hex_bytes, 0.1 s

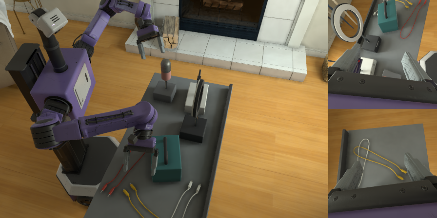R -112 887 478, -12 73 -67, -99 0 17, 94. L -72 779 1029, 22 65 -73, -90 43 11, 94. Base. Camera 1140, -2 75 66, 100 2 0

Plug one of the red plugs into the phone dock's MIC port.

78C84E8447DF7E38300007B88157F38288747AE105800800800
